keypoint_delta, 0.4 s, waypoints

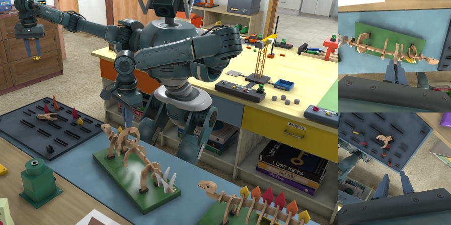R -578 465 1343, 1 100 -1, -99 1 -17, 29. L -121 538 893, 0 100 1, -62 -1 79, 5. Base. Camera 745, 1 49 87, 100 -3 0

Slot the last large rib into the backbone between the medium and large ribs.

R500500500 L504521496503501495496500502 B500500500
